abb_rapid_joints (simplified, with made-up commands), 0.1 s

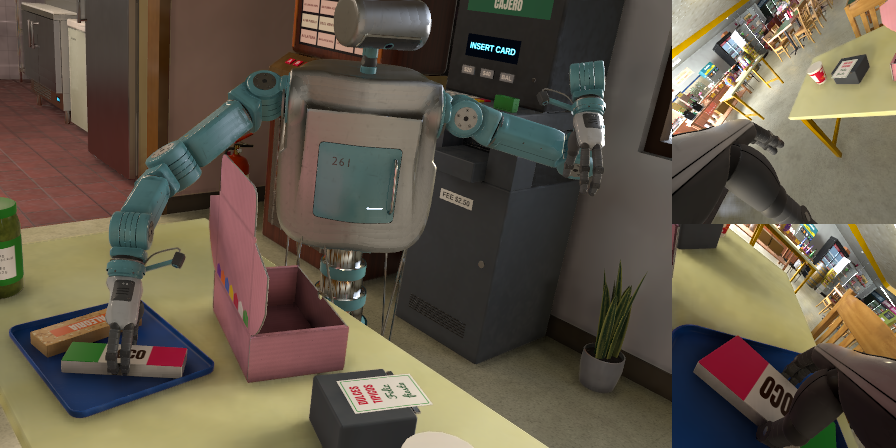R joints 60 38 -46 50 57 -47 0, 658 -404 24, 0 0 -100, 100 4 0, 58, tips 15 9 125, 21 82 125, 4 83 125. L joints 11 74 41 126 83 -103 25, 369 431 346, 0 0 -100, -100 0 0, 96, tips 15 12 123, 21 -106 124, 4 -106 125. Torso joints 295. Base. Camera 1670 -117 667, -94 5 -34, 1 99 10
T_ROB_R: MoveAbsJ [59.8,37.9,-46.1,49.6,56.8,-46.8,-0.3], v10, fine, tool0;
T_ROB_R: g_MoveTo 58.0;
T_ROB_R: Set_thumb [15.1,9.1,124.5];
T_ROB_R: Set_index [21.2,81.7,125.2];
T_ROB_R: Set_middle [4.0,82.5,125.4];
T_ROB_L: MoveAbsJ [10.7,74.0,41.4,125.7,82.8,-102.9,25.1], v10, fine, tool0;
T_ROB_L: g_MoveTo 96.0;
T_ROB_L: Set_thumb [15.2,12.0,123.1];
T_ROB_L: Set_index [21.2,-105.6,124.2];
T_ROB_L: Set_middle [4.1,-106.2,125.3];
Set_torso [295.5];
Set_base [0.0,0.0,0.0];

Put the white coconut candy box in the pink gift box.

T_ROB_R: MoveAbsJ [60.0,38.6,-46.0,51.3,56.5,-48.0,0.7], v80, fine, tool0;
T_ROB_R: g_MoveTo 43.0;
T_ROB_R: Set_thumb [15.4,20.6,123.5];
T_ROB_R: Set_index [21.2,73.6,124.3];
T_ROB_R: Set_middle [4.0,78.4,124.5];
T_ROB_L: MoveAbsJ [10.7,73.9,41.5,125.7,82.8,-102.9,25.1], v10, fine, tool0;
Set_base [0.1,0.1,0.0];
